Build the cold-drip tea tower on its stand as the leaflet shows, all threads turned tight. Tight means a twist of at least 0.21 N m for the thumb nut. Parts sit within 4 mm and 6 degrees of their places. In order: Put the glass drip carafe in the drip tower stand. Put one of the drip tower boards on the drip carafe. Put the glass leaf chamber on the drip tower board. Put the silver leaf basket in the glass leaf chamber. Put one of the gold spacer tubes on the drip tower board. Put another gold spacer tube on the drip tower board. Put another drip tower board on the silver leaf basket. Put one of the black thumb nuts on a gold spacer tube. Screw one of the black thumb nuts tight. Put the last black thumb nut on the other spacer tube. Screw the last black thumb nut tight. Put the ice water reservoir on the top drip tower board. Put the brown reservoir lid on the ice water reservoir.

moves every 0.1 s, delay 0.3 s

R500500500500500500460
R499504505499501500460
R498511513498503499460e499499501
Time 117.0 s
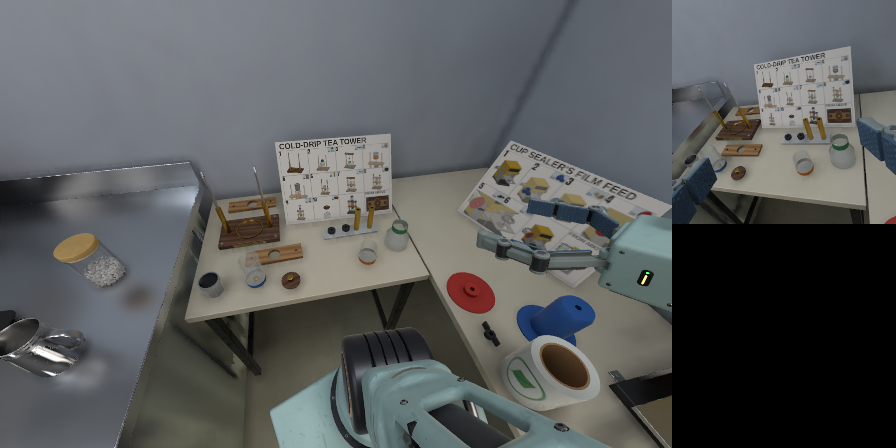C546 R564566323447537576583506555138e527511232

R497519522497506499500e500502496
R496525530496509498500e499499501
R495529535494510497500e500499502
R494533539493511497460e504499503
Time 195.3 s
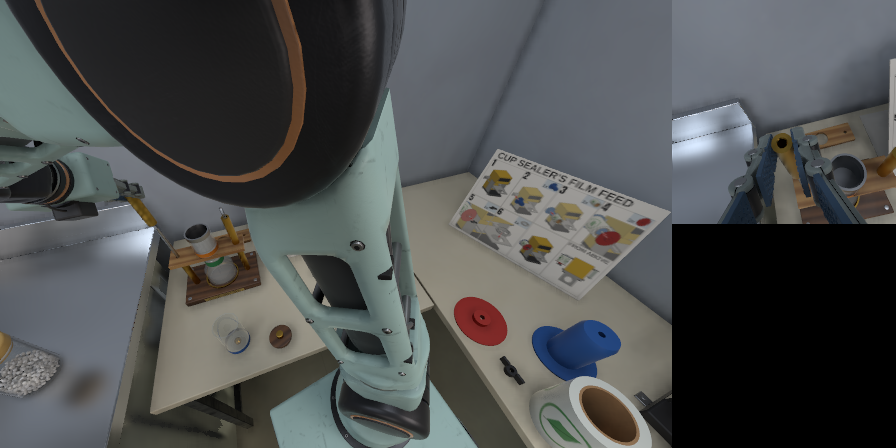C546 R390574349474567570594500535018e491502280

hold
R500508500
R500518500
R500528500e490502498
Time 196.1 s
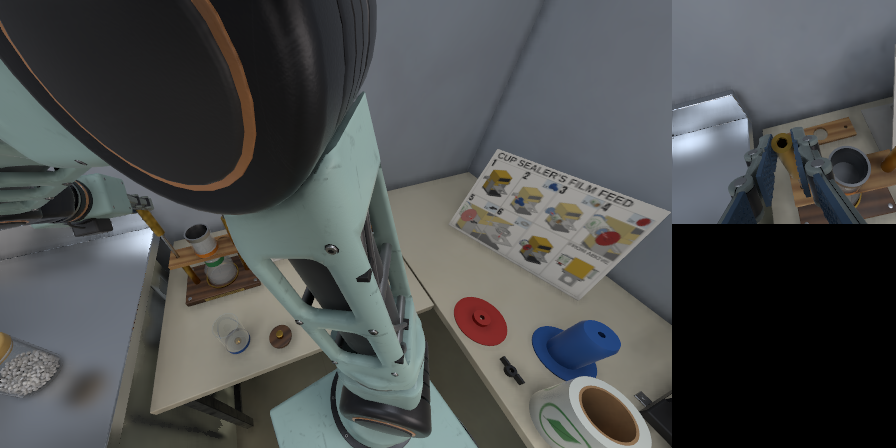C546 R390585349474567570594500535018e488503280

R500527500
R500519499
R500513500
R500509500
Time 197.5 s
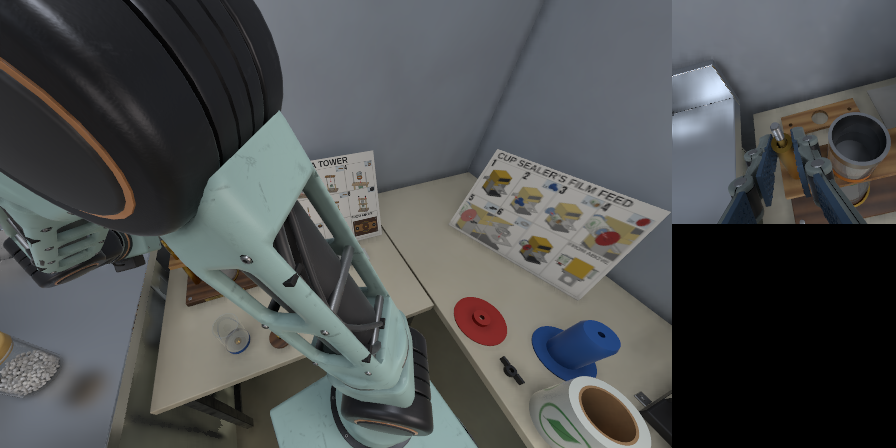C546 R390606349474567570594500535018e477507281

hold
hold
hold
hold
hold
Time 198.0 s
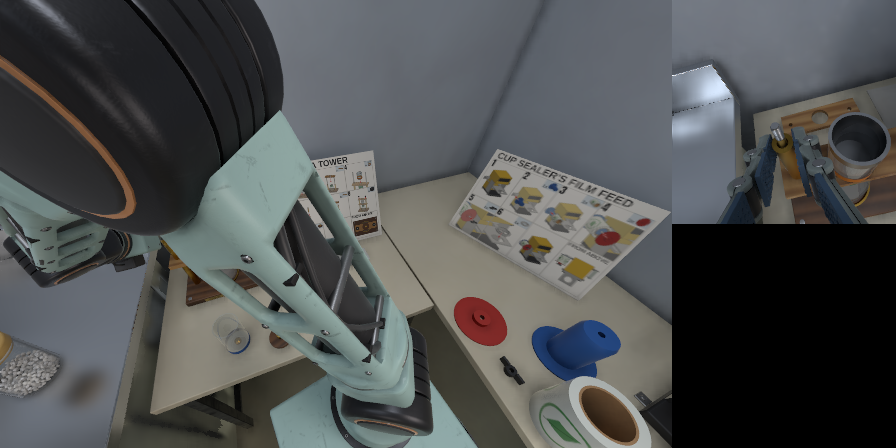C546 R390606349474567570594500535024e477507281

hold
R500493500499501500500
R500482500498503499500
R500468501498505499500
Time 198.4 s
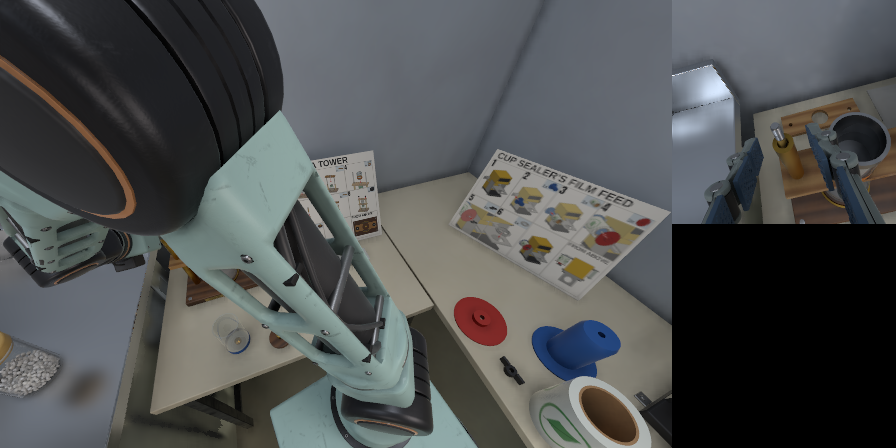C546 R390606349474567570594500535050e477507281

R500458502497507499500
R502460513493513500500
R503471527490519500500
R503491538488522501500
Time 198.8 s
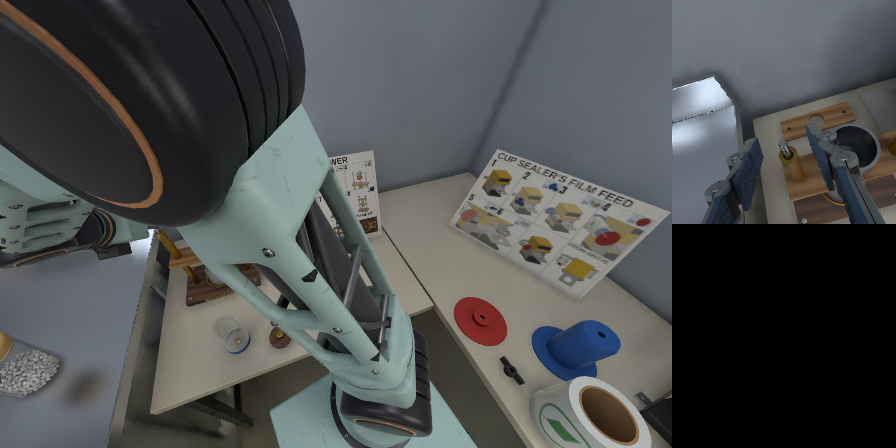C546 R390596349478569569595500530050e480506281

R503507544487524502500
R504515547487524502500
R504518548487524502500
R504520546488524503500
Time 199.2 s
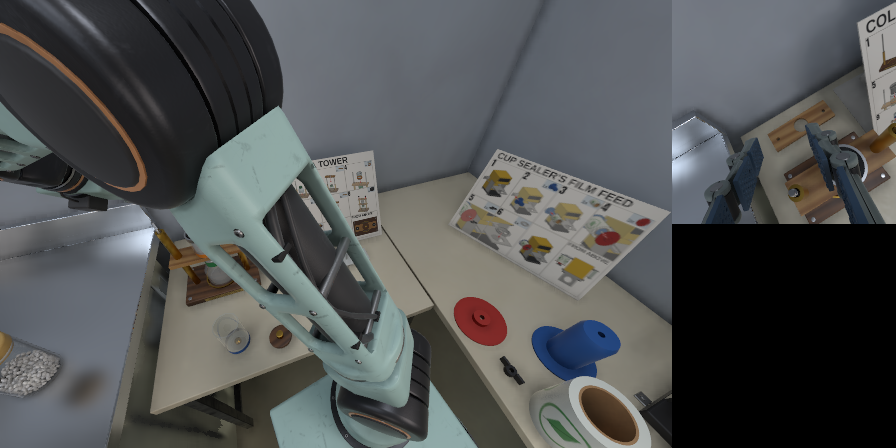C546 R392586362497580561600503501050e476508287

R504522544488524504500
R503529536489524505500
R502537527490524506500
R500544516491523508500
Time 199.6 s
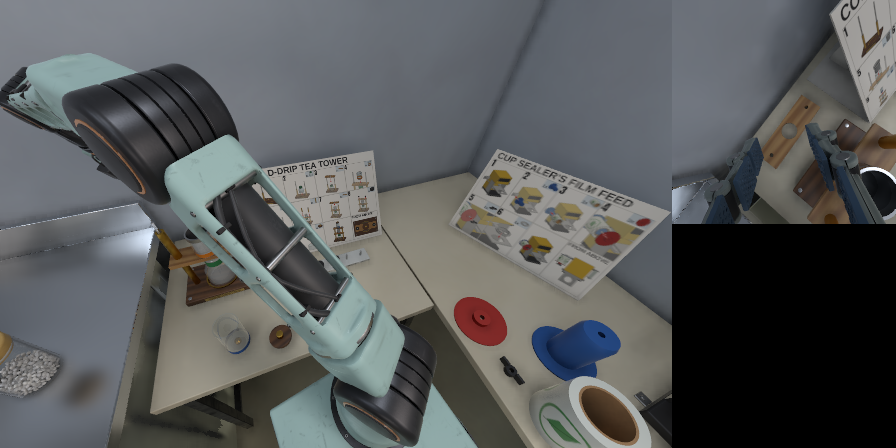C546 R393595381513590541593503464050e460523304

R500548508492522509500
R499550502493521509500
R499551500493520509500
R499551500493520509500
